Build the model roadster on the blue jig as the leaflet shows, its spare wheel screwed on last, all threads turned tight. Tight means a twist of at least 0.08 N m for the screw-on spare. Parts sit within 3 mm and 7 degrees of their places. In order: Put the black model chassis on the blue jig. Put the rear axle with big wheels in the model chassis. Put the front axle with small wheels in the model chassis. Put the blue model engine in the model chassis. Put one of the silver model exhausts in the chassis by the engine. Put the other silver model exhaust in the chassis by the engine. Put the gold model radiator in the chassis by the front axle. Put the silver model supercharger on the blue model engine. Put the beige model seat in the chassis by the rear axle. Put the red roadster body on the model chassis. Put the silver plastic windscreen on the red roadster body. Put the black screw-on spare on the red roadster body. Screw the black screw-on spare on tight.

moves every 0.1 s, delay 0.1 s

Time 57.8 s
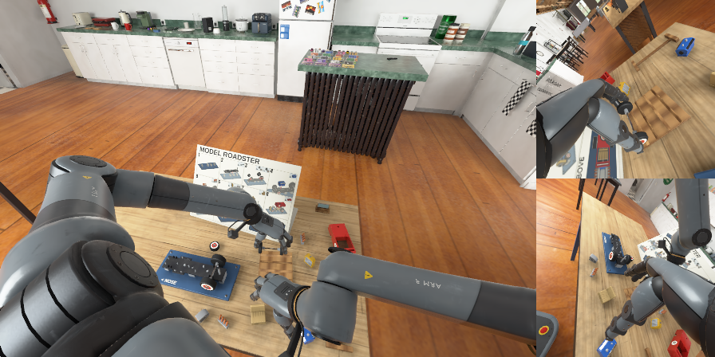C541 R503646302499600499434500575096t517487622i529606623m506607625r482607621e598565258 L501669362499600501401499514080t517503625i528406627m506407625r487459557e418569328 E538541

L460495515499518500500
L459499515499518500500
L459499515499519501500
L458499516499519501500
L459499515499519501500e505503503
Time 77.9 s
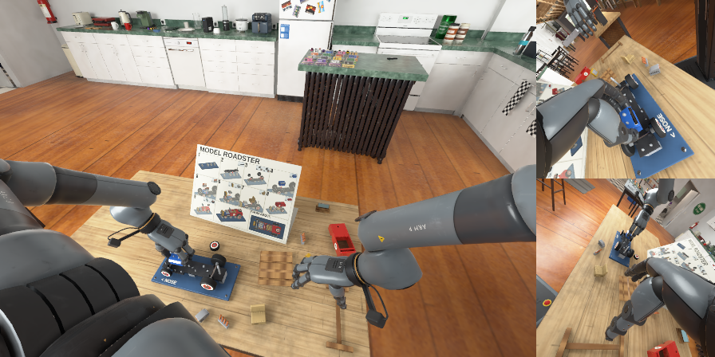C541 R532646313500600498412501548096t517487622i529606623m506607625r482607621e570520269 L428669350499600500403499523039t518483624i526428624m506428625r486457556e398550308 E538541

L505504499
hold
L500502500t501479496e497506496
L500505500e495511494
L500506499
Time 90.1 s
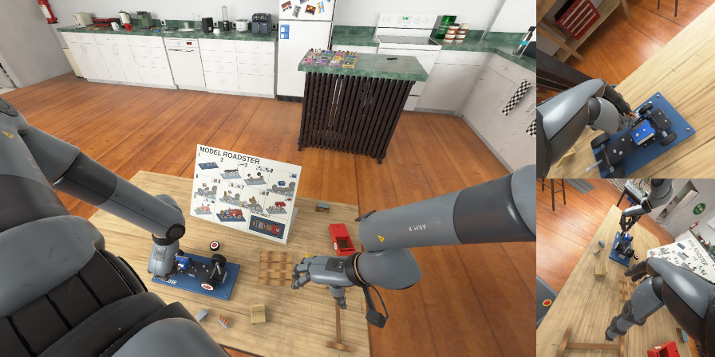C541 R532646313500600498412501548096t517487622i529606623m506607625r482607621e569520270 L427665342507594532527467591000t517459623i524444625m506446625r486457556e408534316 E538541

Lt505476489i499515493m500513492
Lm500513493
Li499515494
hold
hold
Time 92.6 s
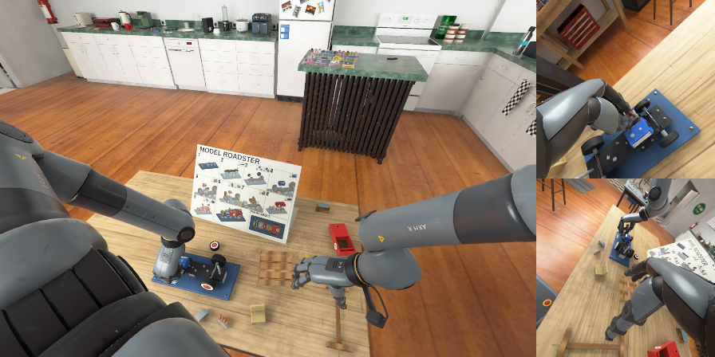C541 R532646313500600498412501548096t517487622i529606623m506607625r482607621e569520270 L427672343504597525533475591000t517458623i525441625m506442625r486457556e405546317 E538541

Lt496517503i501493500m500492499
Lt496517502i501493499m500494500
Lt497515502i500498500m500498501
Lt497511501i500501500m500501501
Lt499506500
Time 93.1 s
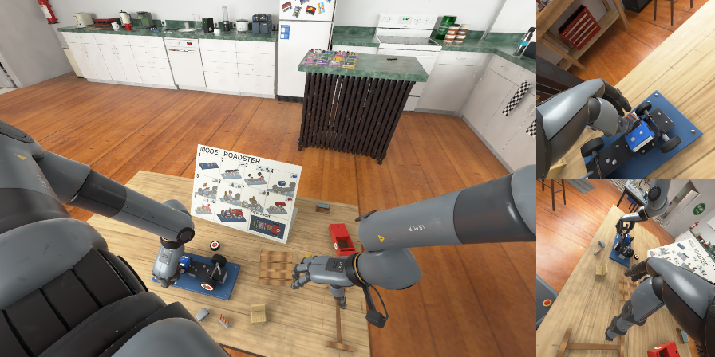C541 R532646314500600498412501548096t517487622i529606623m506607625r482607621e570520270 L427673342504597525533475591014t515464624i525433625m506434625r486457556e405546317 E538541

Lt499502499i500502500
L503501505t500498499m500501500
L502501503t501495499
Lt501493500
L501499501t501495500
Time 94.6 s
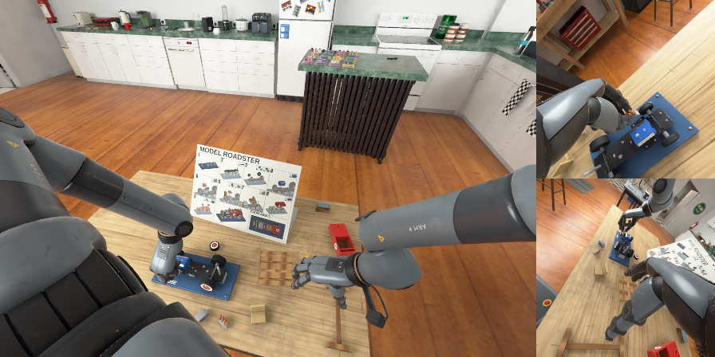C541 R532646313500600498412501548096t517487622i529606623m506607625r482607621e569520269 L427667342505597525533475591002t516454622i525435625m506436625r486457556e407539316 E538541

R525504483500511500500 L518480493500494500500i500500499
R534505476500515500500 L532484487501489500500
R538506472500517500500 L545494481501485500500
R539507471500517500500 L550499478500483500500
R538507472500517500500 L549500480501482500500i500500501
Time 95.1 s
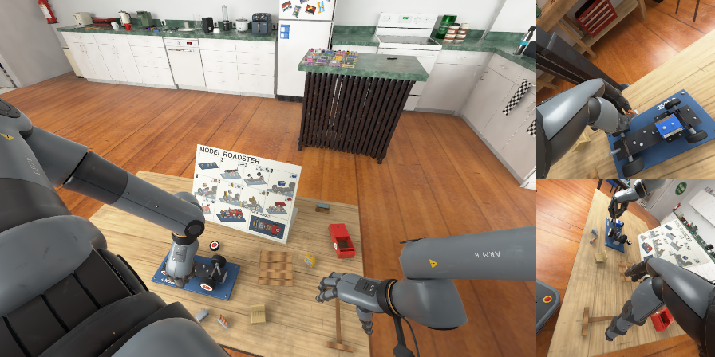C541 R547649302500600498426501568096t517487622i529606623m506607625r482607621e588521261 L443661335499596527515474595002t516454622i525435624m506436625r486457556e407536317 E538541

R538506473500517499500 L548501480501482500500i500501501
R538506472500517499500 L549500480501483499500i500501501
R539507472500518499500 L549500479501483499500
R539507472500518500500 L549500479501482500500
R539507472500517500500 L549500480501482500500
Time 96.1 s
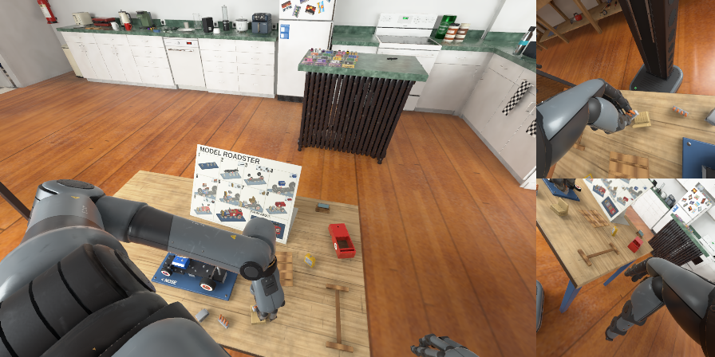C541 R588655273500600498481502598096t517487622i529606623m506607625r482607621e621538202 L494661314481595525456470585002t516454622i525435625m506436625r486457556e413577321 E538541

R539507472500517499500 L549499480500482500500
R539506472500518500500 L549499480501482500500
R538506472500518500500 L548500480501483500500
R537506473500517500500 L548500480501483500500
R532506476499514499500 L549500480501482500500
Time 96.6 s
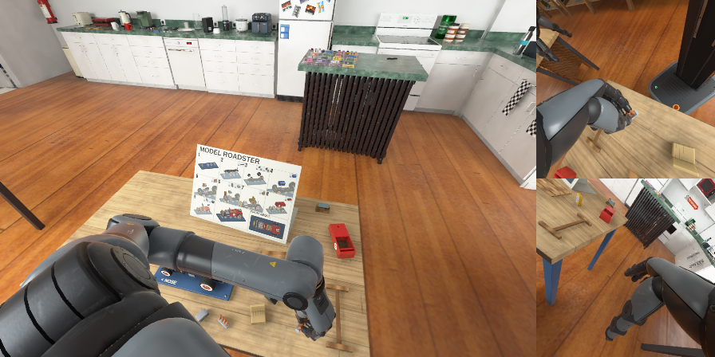C541 R611659255500600499518501598096t517487622i529606623m506607625r482607621e617541181 L523661302472594517429468563002t516454622i525435624m506436625r486457556e431599321 E538541

R526505481499511499500 L549500481501482500500
R514502490500507500500 L548500481501483500500
R504500498 L548500480500483500500
L548501481500483500500
L545503482501484500500
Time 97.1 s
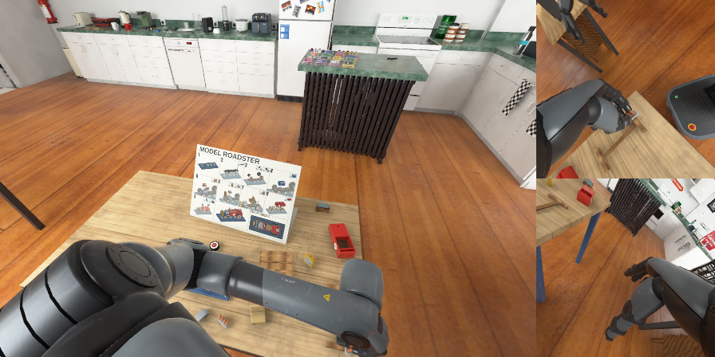C541 R620661249500600498532502595096t517487622i529606623m506607625r482607621e615541175 L551661291466594508413466535002t516454622i525435624m506436625r486457556e457613315 E538541

L532512487501488500500
L517520493500493499500i500501501
L506515498
Li500501500
hold
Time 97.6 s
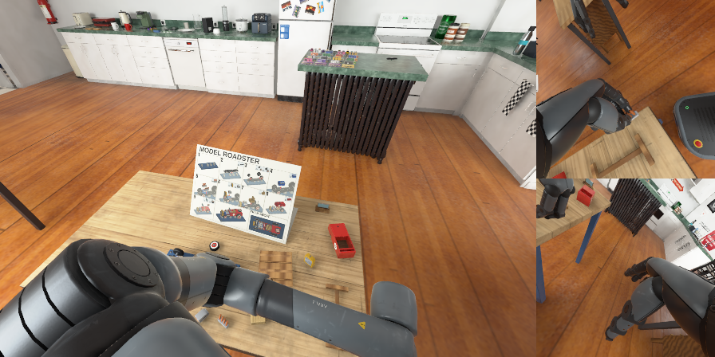C541 R620661249500600498532502595096t517487622i529606623m506607625r482607621e615541175 L563667285465594504409465521002t516454622i525435625m506436625r486457556e471617309 E538541

Li500500499
hold
B500500505
B500500513
L499500500 B500500524
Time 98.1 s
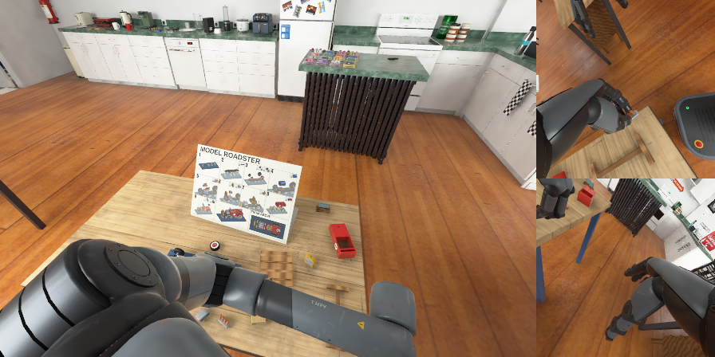C541 R619661249500600498532502595096t517487622i529606623m506607625r482607621e614541175 L563667286465594504409465521002t516454622i525435624m506436625r486457556e471617309 E538541

B500500533
L499500501 B500500542
R499500501 Li500501501 B500500549
B500500556
R500500501 B500500562
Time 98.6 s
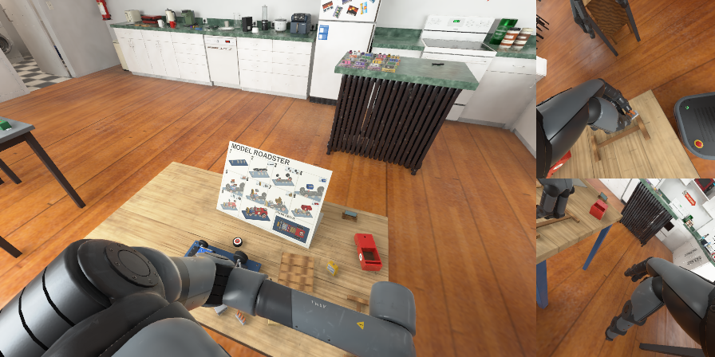C541 R619661249500600498532502595096t517487622i529606623m506607625r482607621e614541173 L563667286465594504409465521002t516454622i525435625m506436625r486457556e472617309 E538541

L499500501 B500500568
R499499501 Li500500499 B500500573
Li500499499 B500500577
Li500497499 B500500579
R500500500 Li500498499 B500500580
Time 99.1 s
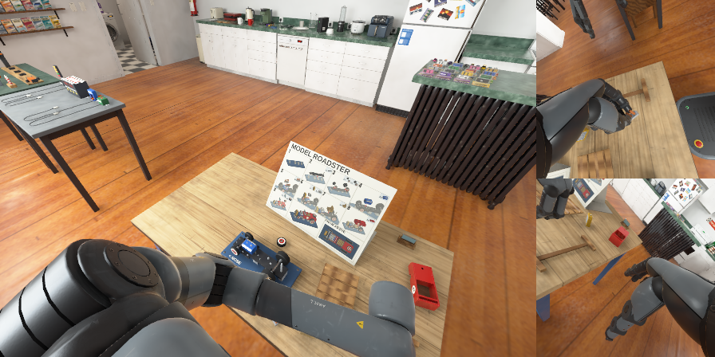C541 R619661249500600498532502595096t517487622i529606623m506607625r482607621e613541172 L562667286465594504409465521002t516454622i525435625m506436625r486457556e473617309 E538541

R500500500500499500500 Li500500499 B500500581
Li500502500 B500500580
B500500578
B500500575
B500500571
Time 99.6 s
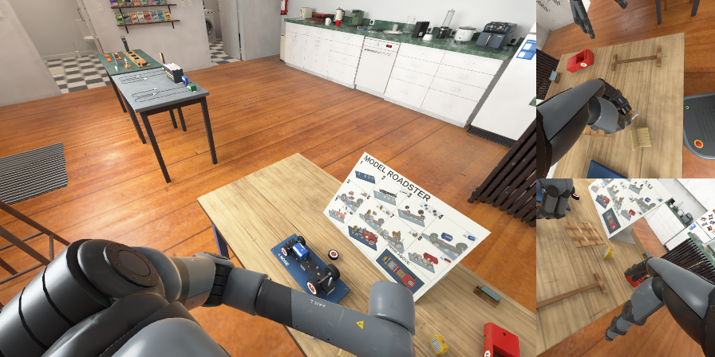C541 R620661249500600498531502595096t517487622i529606623m506607625r482607621e613541172 L562667286465594504409466521002t516454622i525435624m506436625r486457556e472617309 E538541

B500500565
B500500559
Li500501501 B500500552
R500500499 Li500502501 B500500545
L500500499 B500500536
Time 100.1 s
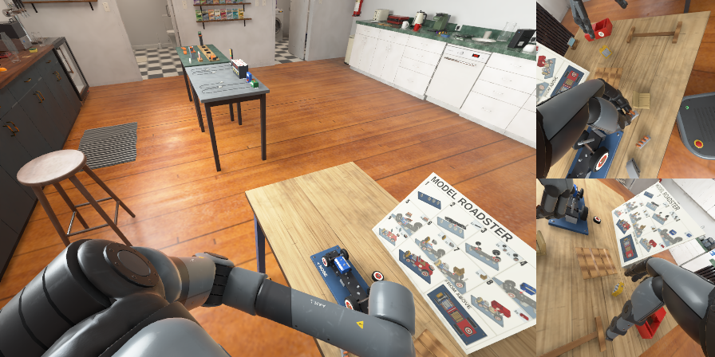C541 R620661249500600498531502595096t517487622i529606623m506607625r482607621e615541176 L563667286466594504409466521002t516454622i525435625m506436625r486457556e470617309 E538541

Li500501500 B500500527
Li500500499 B500500518
R500500498500501500500 L501499499i500497499 B500500509
Li500495499
Li500497499
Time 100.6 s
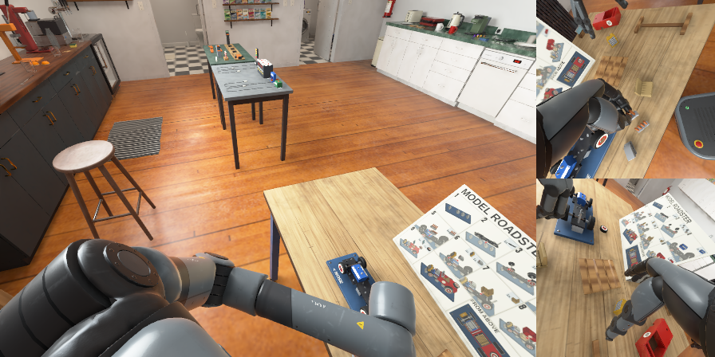C541 R620661249500600498532502595096t517487622i529606623m506607625r482607621e615541175 L563667285466594504409466521002t516454622i525435625m506436625r486457556e470617308 E538541

Li500501500
L500500500
Lm500499500
hold
hold
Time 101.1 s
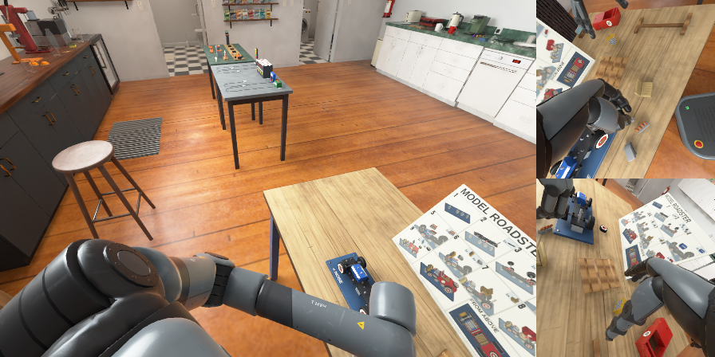C541 R619661249500600498532502595096t517487622i529606623m506607625r482607621e615541175 L563667285465594504409466521002t516454622i525434625m506435625r486457556e470617309 E538541

E497501
E480507
E451516
E417528
E388537
E372542
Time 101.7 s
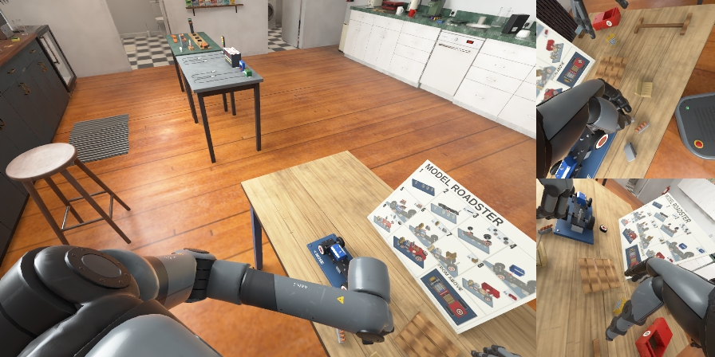C544 R615660270500600498515502599096t517487622i529606623m506607625r482607621e623540196 L553666296465594498406466505003t516454622i525434625m506435625r486457556e457616303 E528544

E372542
E387538
E416528
hold
hold
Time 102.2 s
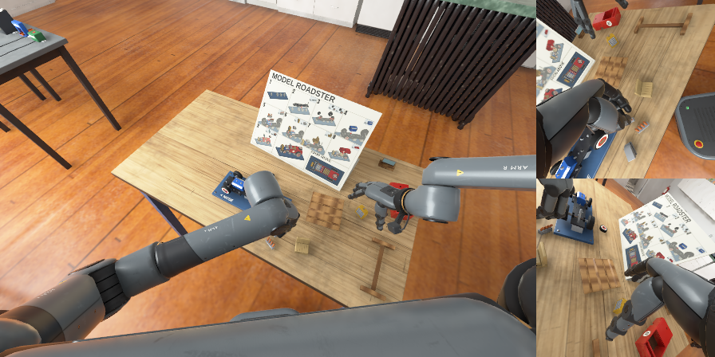C556 R570657333501600499453502588096t517487622i529606623m506607625r482607621e620536279 L504662317474594478422466448003t516454622i525434625m506435625r486457556e424612266 E492556

hold
hold
hold
hold
hold
R489495507500497500500 L499500500t500517502i500502500m500502500r500502507
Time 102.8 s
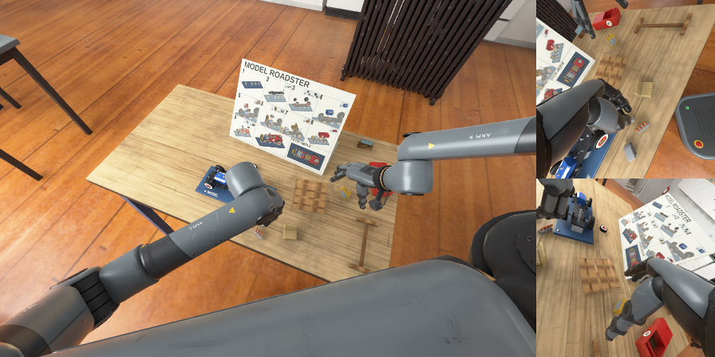C558 R562656338502600499447502585096t517487622i529606623m506607625r482607621e616536288 L498662318475594476426466442003t516454622i525434625m506435625r486457556e422612260 E487558

R476490514500494500500 L498501499i500501500m500501500
R467487520500491500500 L498503500
R462485522499490500500 L498504500r500500505
R460484524500489500500 L499505500
R461484524500489501500 L500506500r500500503
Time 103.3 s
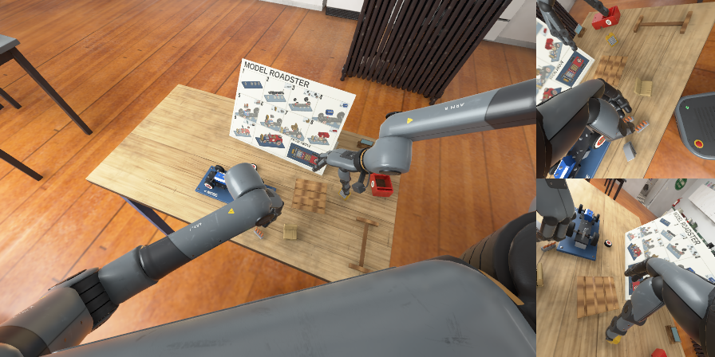C558 R547650348502600498435502576096t517487622i529606623m506607625r482607621e608532300 L497663317475594476426466442018t516470623i525435625m506436625r487460565e421612260 E487558

R462484523500489501500 L500505500
R463483524500490500500 L500504500
R468486520500492499500 L500504500
R476490514500494500500 L500504499
R487495506500496500500 L500503499
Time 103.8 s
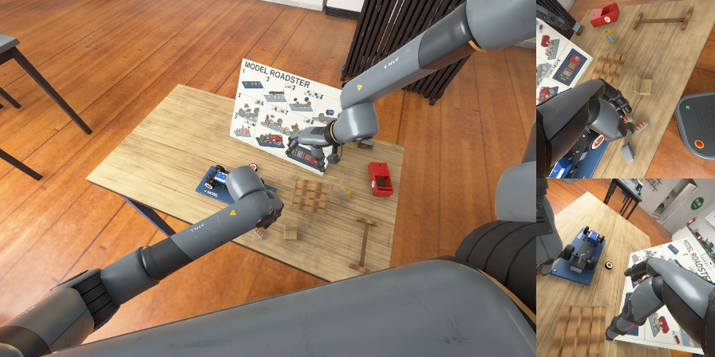C558 R529642360502600499422502563096t517487622i529606623m506607625r482607621e579517318 L498666317475594475426465443018t516470623i525435625m506436625r487459567e422612260 E487558

R497498501 L501503500
hold
hold
hold
hold
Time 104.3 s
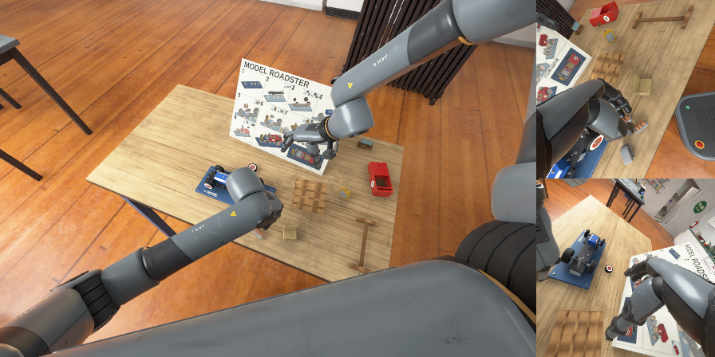C558 R526641361502600499421502561096t517487622i529606623m506607625r482607621e574516319 L497667317475594476426465442018t516470623i525435625m506436625r487459567e422612259 E487558

hold
hold
L502493513500504500500t501498500i500502500m500503500
L504489525501508500500t501496499m500503499
L504497524501508500500t501489497i500505499m500506498r500500498
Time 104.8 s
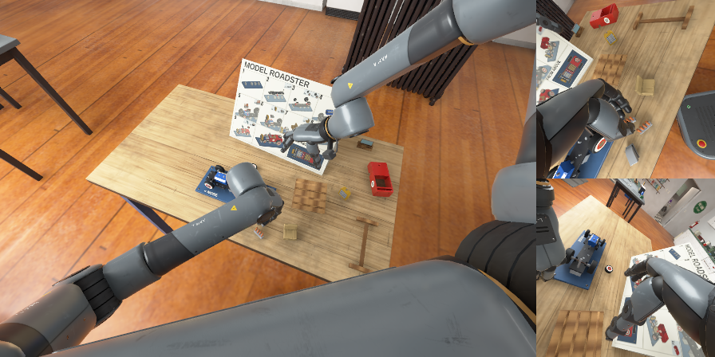C558 R526641361502600499421502561096t517487622i529606623m506607625r482607621e574516320 L498665322474594477423466445017t517470623i525436625m506437625r487459567e422612262 E487558

L502508517501506500500t500499500i500501500m500501500r500501500
L501508508t500494499i500503499m500504499r500500499
Lt500505502i500500501m500498501r500500501
L500500499
hold
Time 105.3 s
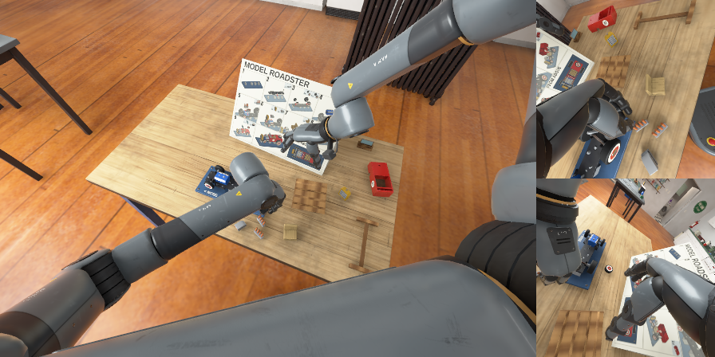C558 R526641361502600499421502561096t517487622i529606623m506607625r482607621e574516319 L499667328473594480420466451009t517465623i525439624m506440624r487460566e425609268 E487558

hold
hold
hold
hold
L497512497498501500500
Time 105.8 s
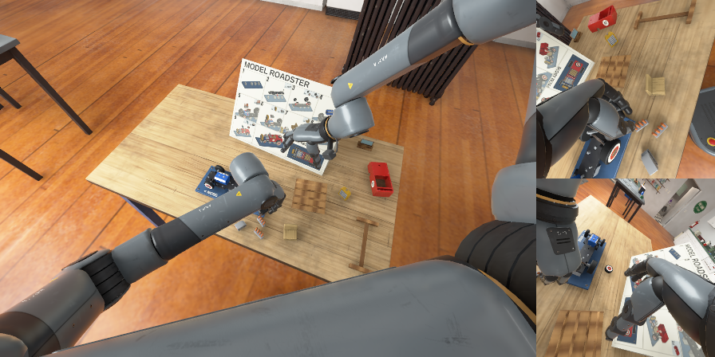C558 R526641361502600499421502561096t517487622i529606623m506607625r482607621e574516319 L499667327473594480420466451013t517468624i525439625m506439625r487460567e425609267 E487558

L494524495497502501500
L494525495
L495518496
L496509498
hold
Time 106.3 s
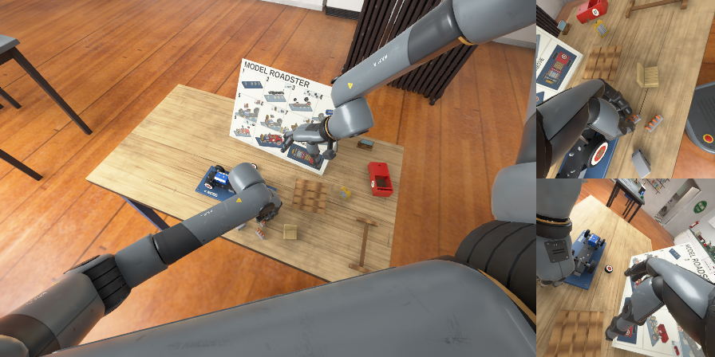C558 R526641361502600499421502561096t517487622i529606623m506607625r482607621e574516319 L496677325472593478419464453013t517468624i525439625m506439625r487460567e426610266 E487558

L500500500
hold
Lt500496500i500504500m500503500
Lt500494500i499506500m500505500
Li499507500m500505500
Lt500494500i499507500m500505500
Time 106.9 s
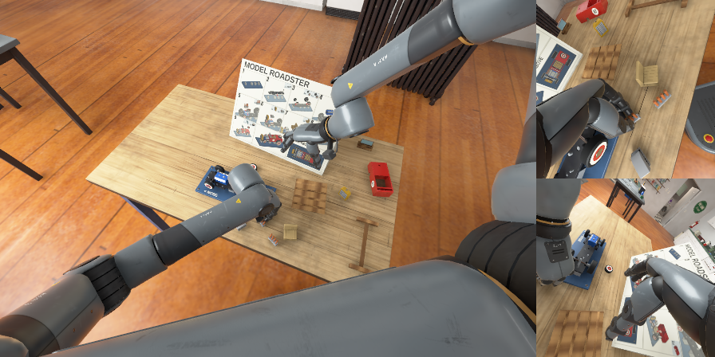C558 R526641361502600499421502561096t517487622i529606623m506607625r482607621e574516319 L496677325472593478419464453005t517464624i524443625m506442625r487460567e426610266 E487558

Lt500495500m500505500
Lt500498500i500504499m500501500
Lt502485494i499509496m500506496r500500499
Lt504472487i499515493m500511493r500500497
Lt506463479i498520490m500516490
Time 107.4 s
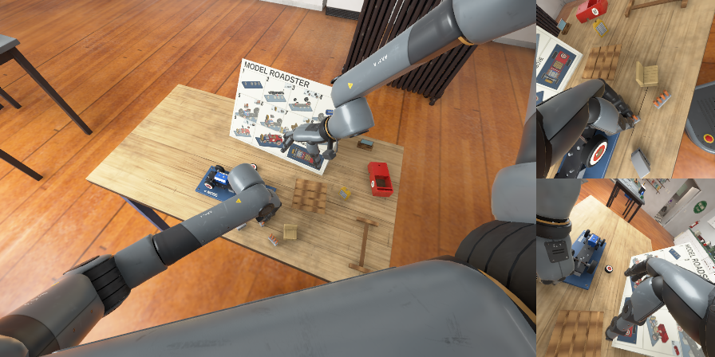C558 R526641361502600499421502561096t517487622i529606623m506607625r482607621e574516319 L496677325472593478419464453000t517462624i524446625m506446624r487460566e426610266 E487558

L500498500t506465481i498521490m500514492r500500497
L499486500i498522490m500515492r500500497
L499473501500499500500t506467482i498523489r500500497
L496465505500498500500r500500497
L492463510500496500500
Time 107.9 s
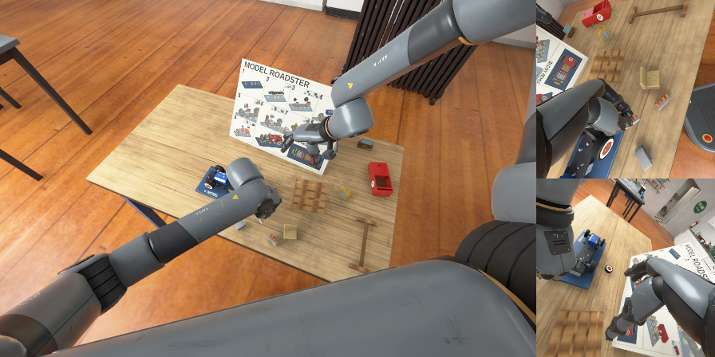C558 R526641361502600499421502561096t517487622i529606623m506607625r482607621e574516319 L496669326472593478420465452000t516459623i524446626m506446624r487460561e424610266 E487558

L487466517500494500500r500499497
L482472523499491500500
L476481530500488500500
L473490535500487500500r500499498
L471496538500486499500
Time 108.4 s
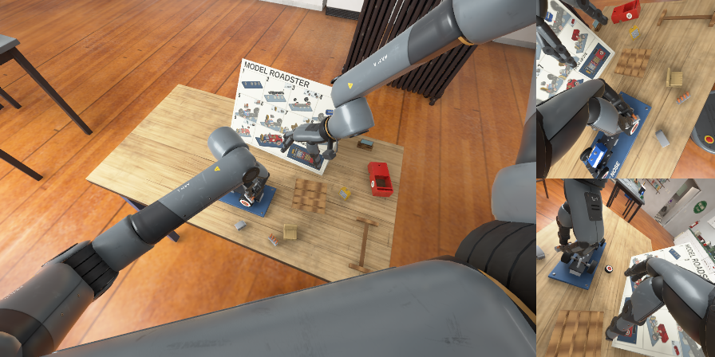C558 R526641361502600499421502561096t517487622i529606623m506607625r482607621e574516319 L486655338476594474429465439000t516459623i524446625m506446624r487459558e420605270 E487558

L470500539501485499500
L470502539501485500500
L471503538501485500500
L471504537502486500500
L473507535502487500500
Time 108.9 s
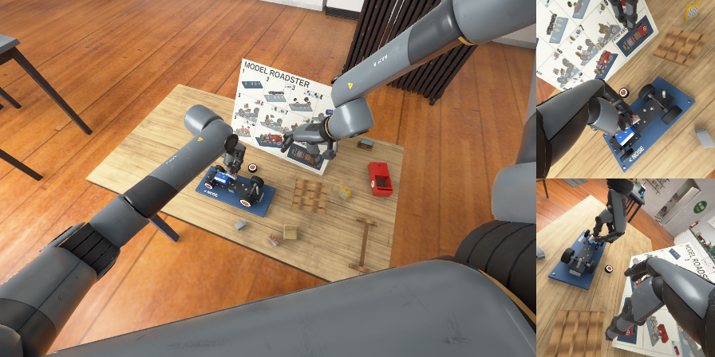C558 R526641361502600499421502561096t517487622i529606623m506607625r482607621e574516319 L470655359486594469448466422000t516459623i524446625m506446624r487458556e421601277 E487558

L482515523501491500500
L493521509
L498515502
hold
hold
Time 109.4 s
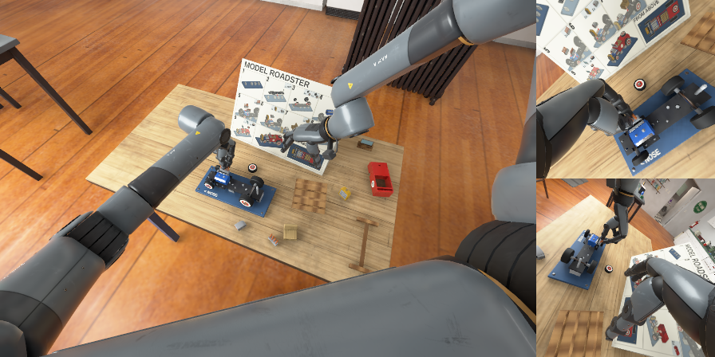C558 R526641361502600499421502561096t517487622i529606623m506607625r482607621e574516319 L463662368489594468457466416000t516459623i524446625m506446624r487458556e425598281 E487558

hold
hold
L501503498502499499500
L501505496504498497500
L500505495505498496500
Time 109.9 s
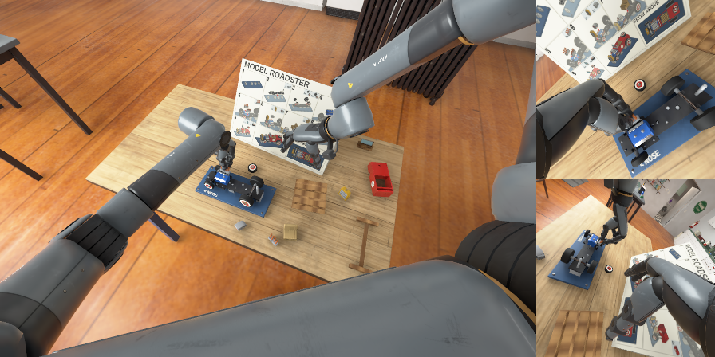C558 R526641361502600499421502561096t517487622i529606623m506607625r482607621e574516319 L464663367490595470457469415000t516459623i524446625m506446624r487458556e424599280 E487558

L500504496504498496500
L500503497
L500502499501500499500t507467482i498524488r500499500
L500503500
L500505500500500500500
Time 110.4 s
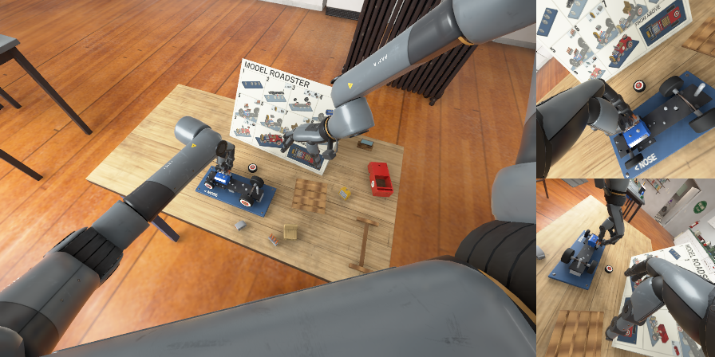C558 R526641361502600499421502561096t517487622i529606623m506607625r482607621e574516319 L464665366495597475457475413000t516459623i524446625m506447624r486457556e422602275 E487558

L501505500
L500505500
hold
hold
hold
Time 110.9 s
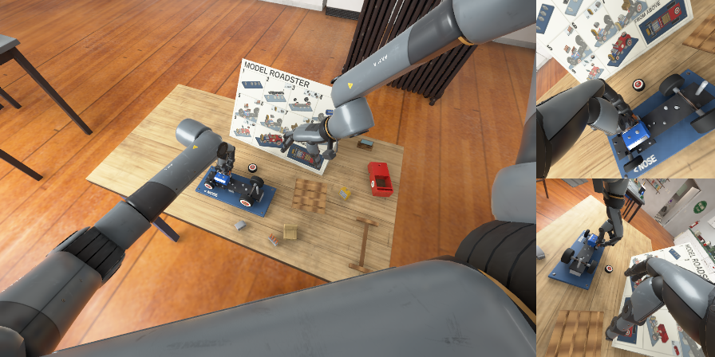C558 R526641361502600499421502561096t517487622i529606623m506607625r482607621e574516319 L464667366495597475457475413000t517459623i524446625m506447624r486457556e423603275 E487558

L500501499
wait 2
Lt498508501i501493501m500492500
Lt498512501
Lt497515501i501493501
Lt497517501i501493500m500492499
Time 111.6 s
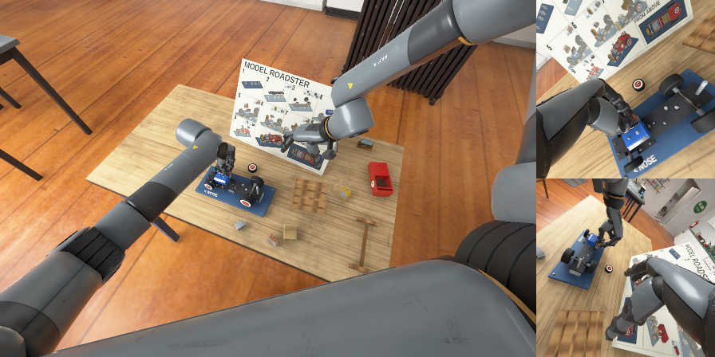C558 R526641361502600499421502561096t517487622i529606623m506607625r482607621e574516319 L464667366495597475457475413003t516461623i524442626m506442624r486457556e423603275 E487558

Lt497516502i501494500m500495500
Lt498514503i500497500m500498500
Lt499507503
Lt500501503
Lt501495502
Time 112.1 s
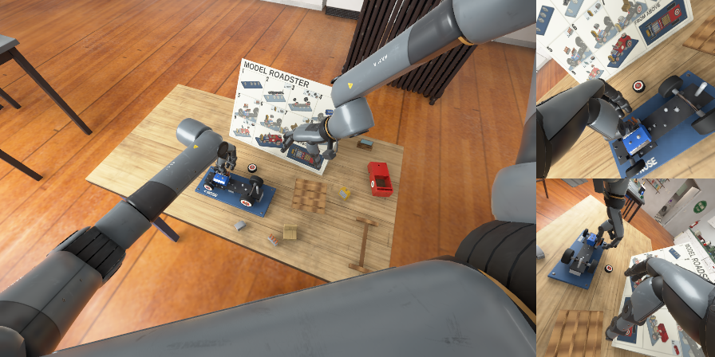C558 R526641361502600499421502561096t517487622i529606623m506607625r482607621e574516319 L464667366496597475457476413015t514467623i525435626m506436624r486457556e423603275 E487558

Lt502492500
Lt502493499m500500501
Lt501499498
Lt498511500
Lt498511501
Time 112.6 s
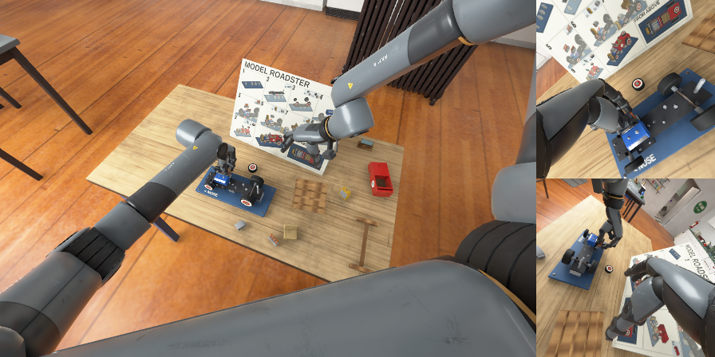C558 R526641361502600499421502561096t517487622i529606623m506607625r482607621e574516319 L464668366495597475457475413006t516458624i525435626m506436624r486457556e423603275 E487558

Lt497514503
Lt497515504
Lt498512503
hold
Lt498512502
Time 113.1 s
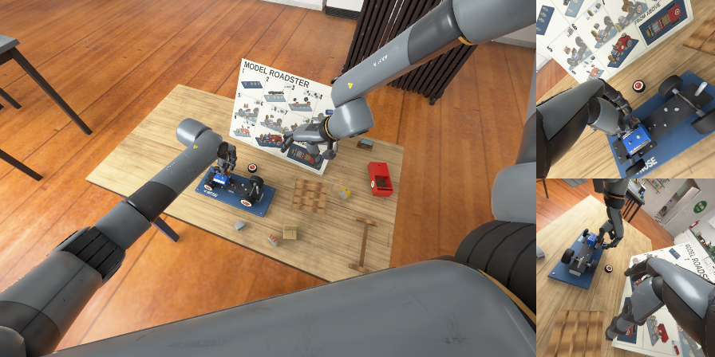C558 R526641361502600499421502561096t517487622i529606623m506607625r482607621e574516319 L464667366496597475457476413013t515465625i525435626m506436624r486457556e423603275 E487558

Lt498511502
Lt499510502
Lt499509501
Lt499509500
Lt498513500
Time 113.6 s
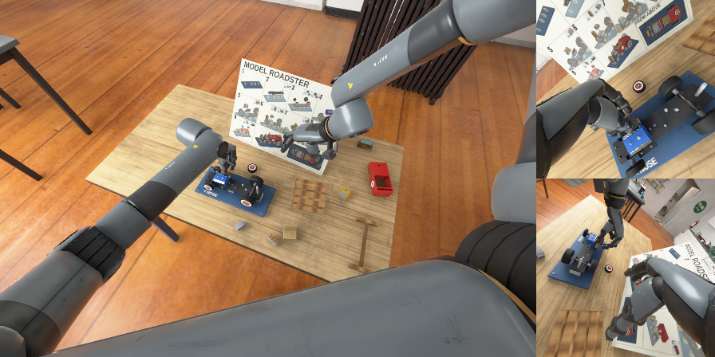C558 R526641361502600499421502561096t517487622i529606623m506607625r482607621e574516319 L464667366496597475457476413013t514465626i525435626m506436624r486457556e423603275 E487558

hold
Lt498514500
Lt499510499
Lt499507500
Lt500502501
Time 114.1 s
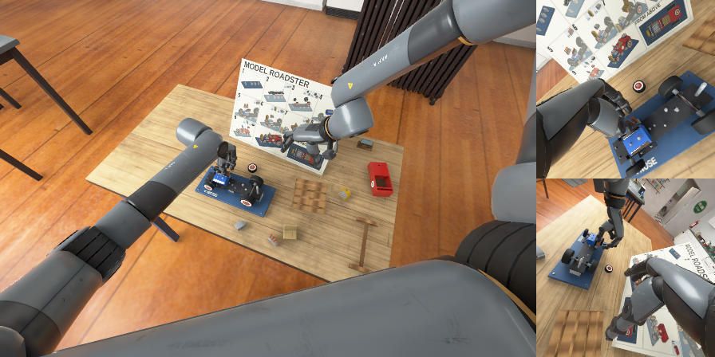C558 R526641361502600499421502561096t517487622i529606623m506607625r482607621e574516319 L464667366496597475457476413015t514467624i525435626m506436624r486457556e423603275 E487558

Lt501498502
L498499499t501495502
L500493500t501495501
L501487502t501495501
L500485502t500500501
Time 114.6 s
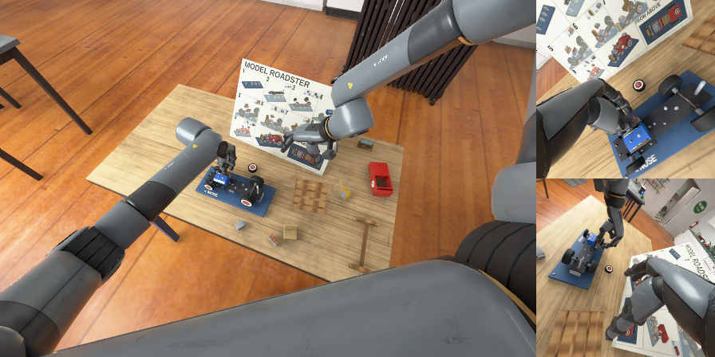C558 R526641361502600499421502561096t517487622i529606623m506607625r482607621e574516319 L464667366495597475457475413011t515463625i525435626m506436624r486457556e423602275 E487558

L500489500t500503500i500498500m500499500
Lt499507500i500497499
L500499500t499508500i500496499
Lt500502498
Lt500498498i500499499
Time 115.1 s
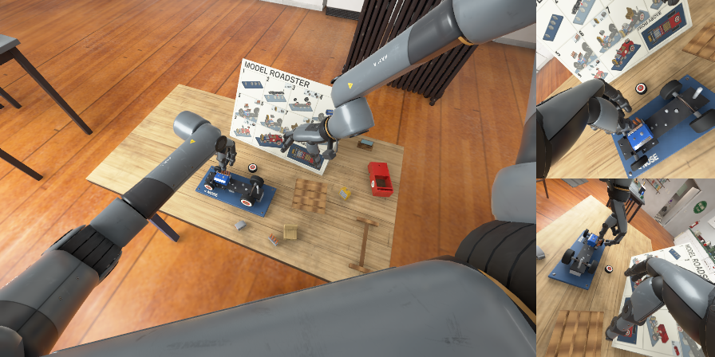C558 R526641361502600499421502561096t517487622i529606623m506607625r482607621e574516319 L464661367495597475457475413015t515466625i525433626m506435624r486457556e422602276 E487558

hold
L501499498t501505499i500504499m500501500r500503510
L505496490500502500500t502507500
L511494479499504501500
L517496469498505501500i500501500
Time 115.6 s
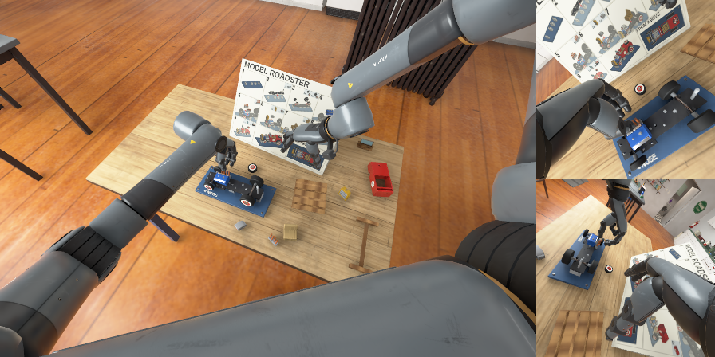C558 R526641361502600499421502561096t517487622i529606623m506607625r482607621e574516319 L465661365495597475456475414016t516468623i525434624m506436624r487460564e421602275 E487558

L521499461498506501500t500501500m500499500r500500501e491509482
L523501458499507501500
L523502458498508501500
L524502459498508501500
L524501460498508501500
